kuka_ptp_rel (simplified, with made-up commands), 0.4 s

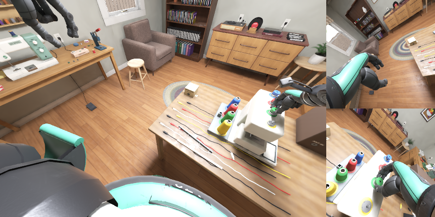R joints 87 68 -93 101 56 -58 56, 550 -335 262, 0 0 -100, 98 -21 0, 21, tips 15 28 124, 24 63 125, 6 65 125, -10 40 59, -21 40 53. L joints 113 107 -63 127 98 -88 22, 318 398 548, 14 0 -99, -99 0 -14, 40, tips 15 -19 125, 24 -74 126, 6 -74 125, -10 -40 66, -21 -40 59. Torso joints 335. Base. Head 20 48. Camera 92 27 647, 60 23 -77, 34 -94 -1

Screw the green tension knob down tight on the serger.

R: PTP_REL {A1 1.04, A2 -13.78, A3 0.13, A4 -8.51, A5 -2.95, A6 -30.37, A7 41.33}
R: GRIP(6.1)
R: SET_little({little_x -0.4, little_y 1.1, little_z -1.5})
L: PTP_REL {A1 0.24, A2 -0.56, A3 0.61, A4 -0.42, A5 0.19, A6 -0.72, A7 0.15}
L: GRIP(39.9)
SET_torso({t1 -3.7})
